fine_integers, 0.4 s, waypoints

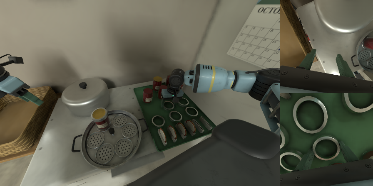R 471 -368 19, 0 0 -100, 30 95 0, 70. L 606 255 205, 13 -11 -99, -67 -74 -1, 58. Base. Camera 177 -34 495, 67 -30 -68, -41 -91 0
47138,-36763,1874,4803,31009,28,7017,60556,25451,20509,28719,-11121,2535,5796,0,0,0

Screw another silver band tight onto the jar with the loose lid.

47140,-36766,3873,4797,31013,35,6008,60555,25453,20505,28718,-11120,2534,5796,5,10,1
